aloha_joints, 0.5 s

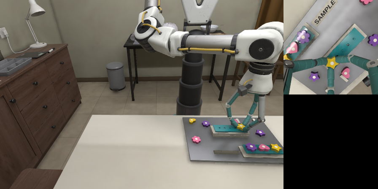R joints 54 2 -66 73 -131 96 42, 485 140 49, 0 0 -100, -95 -31 0, 18, tips 0 -14 199, 16 9 199, -12 7 198. Torso joints 452. Camera 992 -90 467, -84 -19 -52, -19 98 -6
[0.943, 0.041, -1.160, 1.265, -2.292, 1.679, 0.732, 0.10, 0.000, -0.014, 0.199, 0.016, 0.009, 0.199, -0.012, 0.007, 0.198, 0.452]

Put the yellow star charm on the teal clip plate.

[0.943, 0.042, -1.160, 1.266, -2.292, 1.678, 0.731, 0.11, 0.000, -0.016, 0.199, 0.016, 0.009, 0.200, -0.012, 0.007, 0.199, 0.452]
